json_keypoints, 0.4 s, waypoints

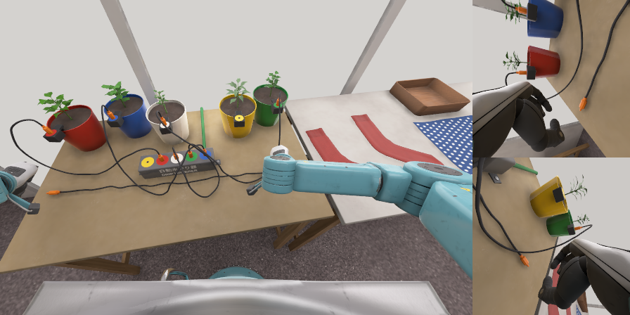R 449 -162 101, 9 -48 -88, 100 5 8, 10, tips 18 29 107, 18 64 108, 6 43 74. L 380 638 107, -5 64 -77, -100 -8 0, 10, tips 18 -29 106, 18 -64 108, 7 -44 74. Base. Head 0 54. Camera 135 0 592, 59 0 -81, 0 -100 0
{"right": {"points": [437.9, -105.1, 205.5, 434.1, -162.9, 99.4, 463.6, -161.4, 101.7], "thumb": [17.8, 29.3, 106.6], "index": [17.9, 64.4, 107.9], "middle": [6.1, 43.4, 74.2]}, "left": {"points": [386.2, 561.6, 199.3, 364.6, 636.9, 107.2, 394.8, 639.5, 107.2], "thumb": [17.8, -28.8, 106.4], "index": [17.8, -64.4, 107.6], "middle": [6.6, -43.8, 73.9]}, "base": [0.0, 0.0, 0.000], "head": [0.000, 0.941]}

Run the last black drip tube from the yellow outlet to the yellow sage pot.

{"right": {"points": [447.5, -88.2, 144.2, 443.8, -166.7, 52.3, 473.4, -162.4, 52.3], "thumb": [17.8, 29.0, 106.8], "index": [17.8, 64.5, 108.0], "middle": [6.1, 43.5, 74.5]}, "left": {"points": [409.6, 569.3, 148.5, 387.6, 644.6, 56.3, 418.6, 647.2, 56.3], "thumb": [17.9, -29.2, 107.1], "index": [18.2, -64.1, 107.7], "middle": [6.5, -44.2, 73.7]}, "base": [-0.1, 0.1, 0.000]}
